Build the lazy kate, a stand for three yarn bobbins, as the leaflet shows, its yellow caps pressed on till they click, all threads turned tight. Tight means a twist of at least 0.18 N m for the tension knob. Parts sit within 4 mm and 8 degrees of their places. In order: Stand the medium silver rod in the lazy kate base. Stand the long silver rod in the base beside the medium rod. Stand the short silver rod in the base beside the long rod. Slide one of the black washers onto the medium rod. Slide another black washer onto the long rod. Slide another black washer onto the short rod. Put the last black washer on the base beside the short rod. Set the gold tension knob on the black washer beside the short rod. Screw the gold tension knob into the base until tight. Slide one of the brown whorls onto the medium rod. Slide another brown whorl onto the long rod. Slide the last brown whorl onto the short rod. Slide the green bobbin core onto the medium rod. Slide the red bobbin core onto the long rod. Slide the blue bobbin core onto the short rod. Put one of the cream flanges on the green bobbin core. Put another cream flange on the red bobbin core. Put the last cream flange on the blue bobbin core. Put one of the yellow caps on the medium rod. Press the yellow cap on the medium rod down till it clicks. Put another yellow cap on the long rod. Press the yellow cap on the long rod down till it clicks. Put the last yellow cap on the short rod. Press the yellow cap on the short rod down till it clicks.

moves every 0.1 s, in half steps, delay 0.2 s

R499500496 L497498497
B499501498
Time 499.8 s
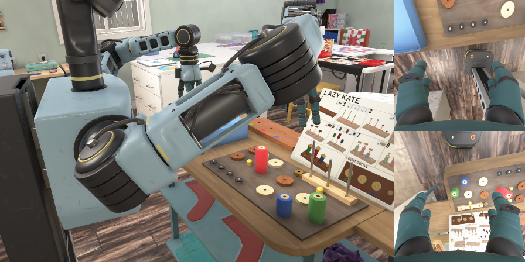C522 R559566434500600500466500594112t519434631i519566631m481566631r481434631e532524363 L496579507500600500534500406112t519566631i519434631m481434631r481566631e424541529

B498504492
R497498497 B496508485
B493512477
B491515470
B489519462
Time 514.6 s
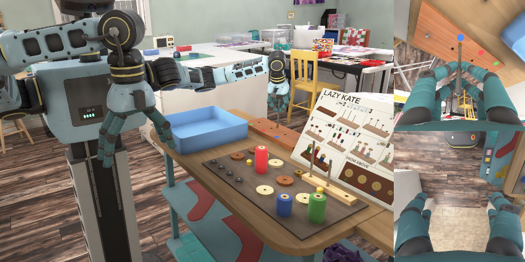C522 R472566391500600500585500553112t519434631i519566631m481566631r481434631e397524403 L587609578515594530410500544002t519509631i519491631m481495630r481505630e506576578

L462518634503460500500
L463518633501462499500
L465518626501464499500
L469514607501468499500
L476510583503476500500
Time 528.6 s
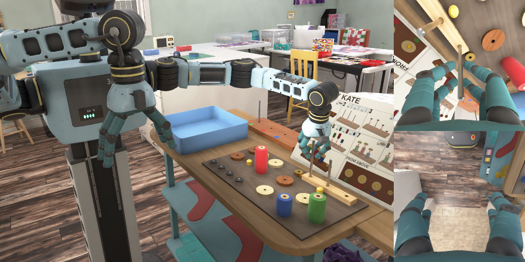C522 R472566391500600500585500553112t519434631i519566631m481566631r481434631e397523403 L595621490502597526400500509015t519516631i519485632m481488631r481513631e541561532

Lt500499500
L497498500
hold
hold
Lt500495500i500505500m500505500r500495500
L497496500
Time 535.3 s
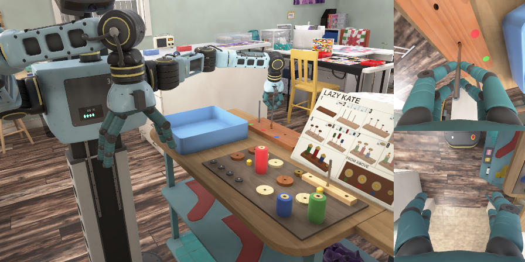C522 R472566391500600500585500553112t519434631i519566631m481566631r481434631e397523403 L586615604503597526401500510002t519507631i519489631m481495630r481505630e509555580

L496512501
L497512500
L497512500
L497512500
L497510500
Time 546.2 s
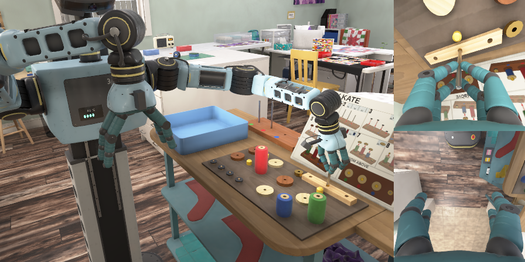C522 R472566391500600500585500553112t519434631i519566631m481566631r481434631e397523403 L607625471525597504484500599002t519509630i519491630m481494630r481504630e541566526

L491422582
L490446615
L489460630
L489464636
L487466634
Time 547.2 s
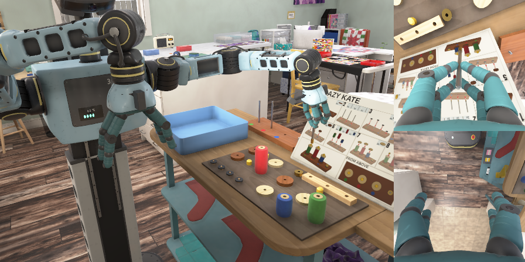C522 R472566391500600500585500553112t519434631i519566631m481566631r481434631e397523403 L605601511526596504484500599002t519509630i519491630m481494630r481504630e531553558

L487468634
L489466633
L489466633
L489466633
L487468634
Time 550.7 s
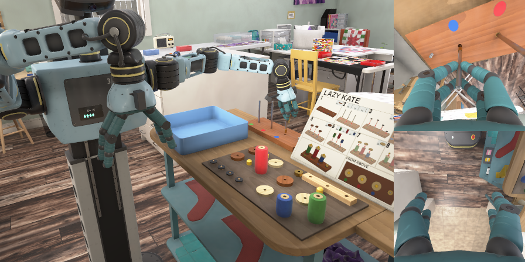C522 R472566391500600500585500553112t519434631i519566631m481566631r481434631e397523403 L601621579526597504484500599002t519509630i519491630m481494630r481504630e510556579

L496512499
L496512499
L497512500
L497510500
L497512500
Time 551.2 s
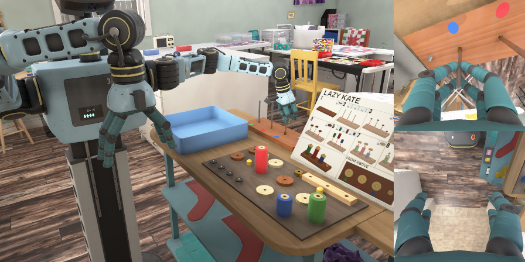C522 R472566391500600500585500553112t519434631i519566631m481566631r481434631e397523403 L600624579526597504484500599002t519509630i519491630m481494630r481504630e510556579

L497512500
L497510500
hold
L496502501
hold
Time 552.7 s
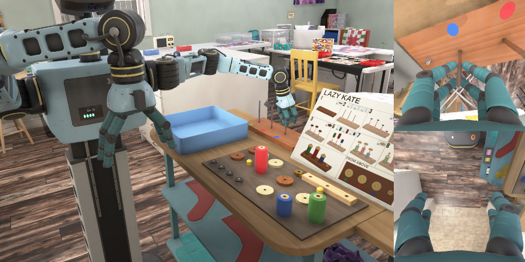C522 R472566391500600500585500553112t519434631i519566631m481566631r481434631e397523403 L600627579526597504484500599009t519513631i519487631m481490631r481508631e511557578

Lm500497500
hold
hold
hold
L497474500
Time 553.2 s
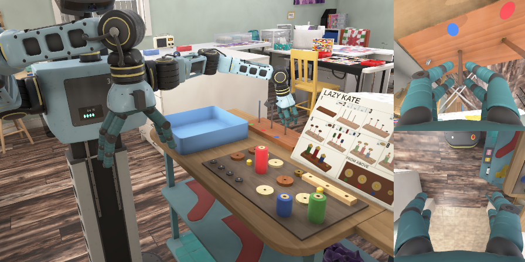C522 R472566391500600500585500553112t519434631i519566631m481566631r481434631e397523403 L600627579526597504484500599019t519518631i519482631m481483631r481517631e511557578

L497448500
L497414500
L496390499
L489374492501494499500
L484376484501490499500
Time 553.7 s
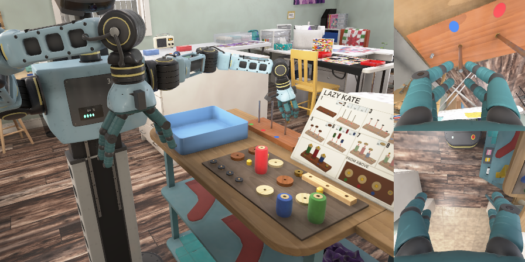C522 R472566391500600500585500553112t519434631i519566631m481566631r481434631e397523403 L600618579526597504484500599019t519517631i519482631m481482631r481518631e510555579

L486412483501490499500e490464501
Le496456496
Le503442489
L497496500e503440486
Le504440482
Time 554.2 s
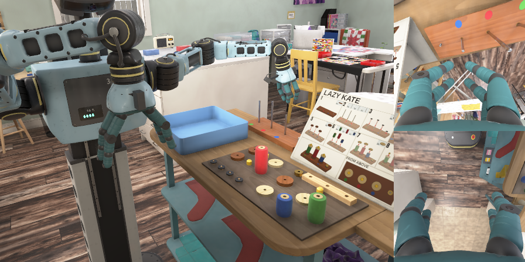C522 R472566391500600500585500553112t519434631i519566631m481566631r481434631e397523403 L598599576526596506479499598019t519517631i519482631m481482631r481518631e507548580

Le504442479
L490492490499494499500t500509500i500492500m500492500r500508500e499440479
L470482467499480496500e480438486
L453476445501466493500m500493500r500507500
L441486429503458492500
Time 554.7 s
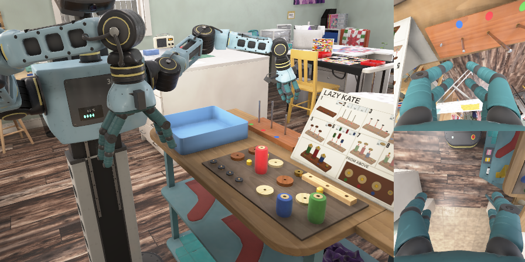C522 R472566391500600500585500553112t519434631i519566631m481566631r481434631e397523403 L598598575526596507477499597027t519522631i519479631m481479631r481521631e508535576

L436500422501456493500
L435512421503454494500
L438516421503454494500
L436516422503454494500
L435516421503454494500
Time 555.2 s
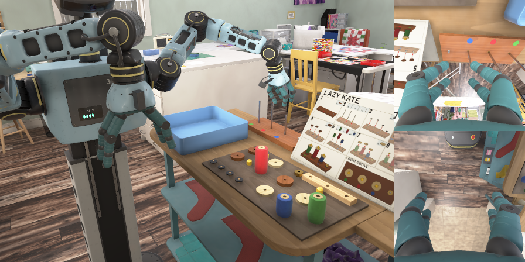C522 R472566391500600500585500553112t519434631i519566631m481566631r481434631e397524403 L586597560528594518448499585036t519526631i519474631m481474631r481526631e501522573

L435516421506454494500e518490482
L435516421506454494500e528502483
L438516421506454494500
L438516421506454494500
L436516419506454497500
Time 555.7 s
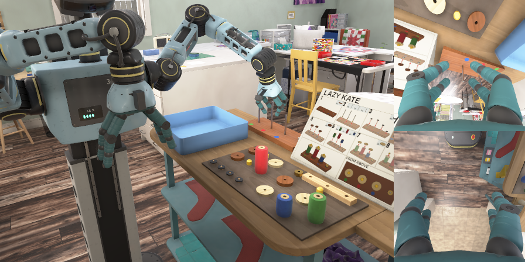C522 R472566391500600500585500553112t519434631i519566631m481566631r481434631e397524403 L572601543524592531422500563036t519526631i519474631m481474631r481526631e503516568

L436516419506454497500
L436516419506454497500
L436516419507454499500
L436516419507454499500
L438516418507454499500e572550451
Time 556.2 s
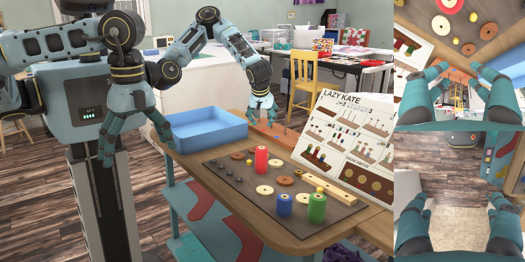C522 R472566391500600500585500553112t519434631i519566631m481566631r481434631e397524403 L559605526515590542406500533036t519526631i519474631m481474631r481526631e514518561

L436516417507454499500e572562448
L436518417508454500500e569568445
L438518418507452501500e559556435
L439526419507452501500e548532421
L441544421506454503500e538510402
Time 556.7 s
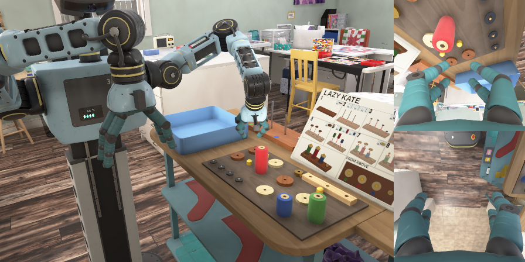C522 R472566391500600500585500553112t519434631i519566631m481566631r481434631e397523403 L545608508500586550400500499036t519526631i519474631m481474631r481526631e529529551

L443568426504458501500
L456594442503468503500
L470604462499478501500
L483594480
L493572493
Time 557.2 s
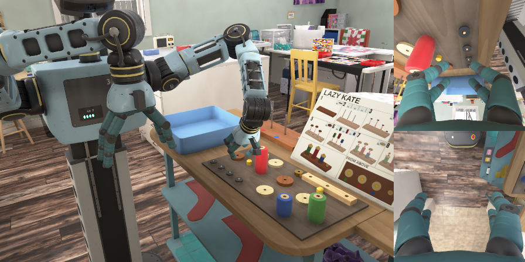C522 R472566391500600500585500553112t519434631i519566631m481566631r481434631e397523403 L534621493484583553405501470036t519526631i519474631m481474631r481526631e537533530

hold
L497516500497500500500
hold
hold
hold
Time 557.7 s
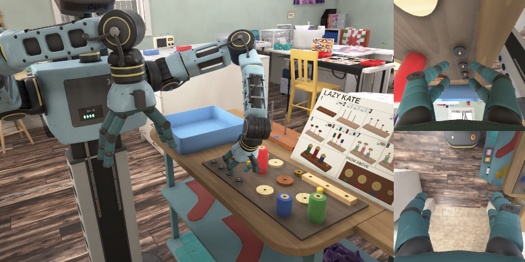C522 R472566391500600500585500553112t519434631i519566631m481566631r481434631e397523403 L533633492481583552406500467036t519526631i519474631m481474631r481526631e539537522

hold
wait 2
L499514501
L500530503
L500538503
L500534503
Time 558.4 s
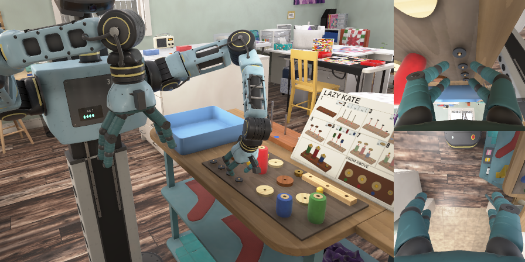C522 R472566391500600500585500553112t519434631i519566631m481566631r481434631e397523403 L533634492481584551406500467036t519526631i519474631m481474631r481526631e539537521

L499526501
L497518500
hold
hold
hold
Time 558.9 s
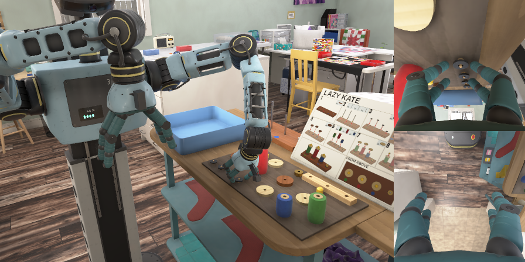C522 R472566391500600500585500553112t519434631i519566631m481566631r481434631e397523403 L533641492481583552406500467036t519526631i519474631m481474631r481526631e540540518

L499500501t500498500i500503500m500504500r500496500
Lt500495499i500509498m500509498r500491498
Lt500492498i500514497m500514496r500486496
Lt500492499i500514497m500512497r500488497
Lt500493499i500510498m500509498r500491498
Li500507498m500504499r500496499
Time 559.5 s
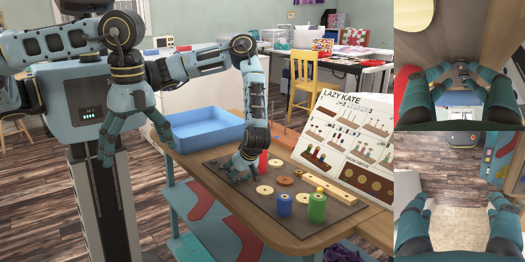C522 R472566391500600500585500553112t519434631i519566631m481566631r481434631e397523403 L533641492482584551406500467025t519522630i519480629m481482629r481518629e540541517

Lt500495499i500505499m500500501r500500501
Lt500498500i500502500m500495502r500505502
Lt500499500i500501500r500506502
Lt500498500i500502500r500504501
Lt500497499i500504499m500499500r500500499
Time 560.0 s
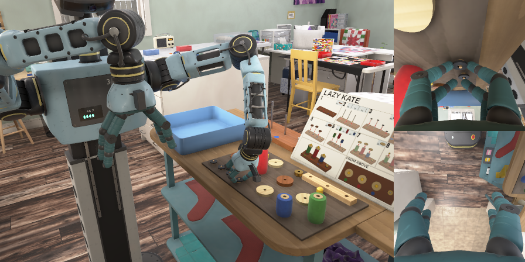C522 R472566391500600500585500553112t519434631i519566631m481566631r481434631e397523403 L533641492481584551406500467022t519520630i519482630m481488628r481512628e540541517

L496500501t500496499i500506498m500503499r500497499e497492486
Lt500495499i500508498m500504499r500495499e490472462
Lt500494498i500509497m500505498r500495499e482456442
Lt500495499i500507498m500502499r500498500e473450428
Lt500497499i500506498m500499500r500501500e467452422
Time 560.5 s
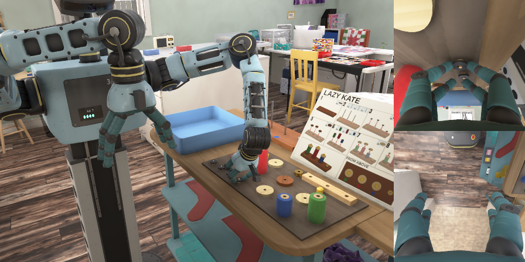C522 R472566391500600500585500553112t519434631i519566631m481566631r481434631e397523403 L533641492481584551406500467022t519520630i519482630m481487629r481513628e539539516

Lt500496499i500507498m500500501r500501500e469462432
Li500509497m500501499r500499499
Li500508498m500501500r500499500
Lt500497499i500506498m500499500r500501500
Lt500496499i500507498m500499500r500501500
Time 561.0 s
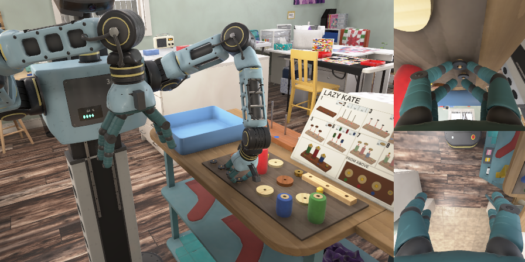C522 R472566391500600500585500553112t519434631i519566631m481566631r481434631e397523403 L533641492481584551406500467022t518520630i519482630m481489628r481511628e534529502

Lt500495499i500509498m500501500r500499500
L499500501t500494498i500509497m500502499r500498499
L499494501t500492498i500511497m500505499r500495499
L499474501e500490517
L499448501t500493498i500509497m500501500r500499500e501480541
L499416504t500497500i500506499m500495502r500505502e503472576
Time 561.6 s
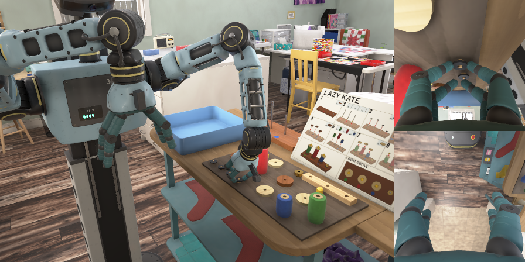C522 R472566391500600500585500553112t519434631i519566631m481566631r481434631e397523403 L533641492481584551406500467021t518520630i519482630m481491627r481510627e533529502

L500394514501502499500t500496500i500508498m500496502r500504502e503472602
L508388537501504499500t500495499i500509497m500499501r500501501e493468612
L517396562501508499500t500493498i500511496m500502499r500498499
L524422589503510500500i500512496m500504498r500496498
L530448609503512500500t500492497
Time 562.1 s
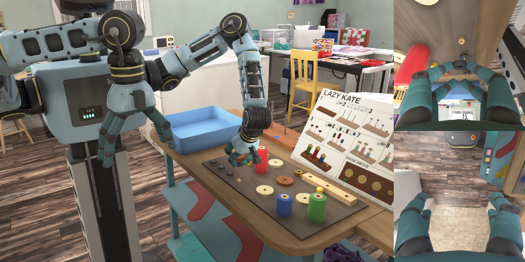C522 R472566391500600500585500553112t519434631i519566631m481566631r481434631e397523403 L534624494483584551405500468022t518520631i519482631m481489629r481511629e533523519

L532470620503514500500e458468576
L535482626503516500500
L535486629504516499500
L535486629504514499500e452476557
L537486630504514499500e453484558
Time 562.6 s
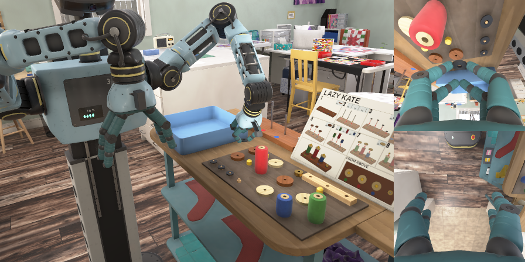C522 R472566391500600500585500553112t519434631i519566631m481566631r481434631e397523403 L541613516487585552403500476021t518519630i519482631m481492627r481508627e525515540

L537486630503516500500e453494564
L537488630503516500500e455496557
L535488629503516500500
L535488629501516499500
L535488629501516499500
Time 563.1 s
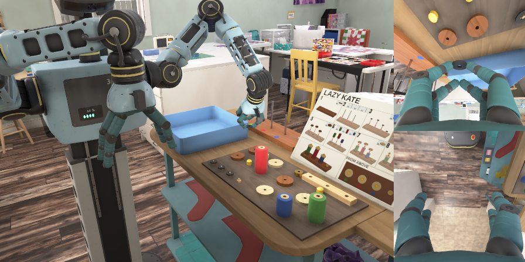C522 R472566391500600500585500553112t519434631i519566631m481566631r481434631e397523403 L550611543493584553401500487021t518519630i519482631m481492627r481508627e514511553

L537486630501514499500
L537486630501514499500
L537486630501516499500
L537486630503516497500
L537486630503516497500
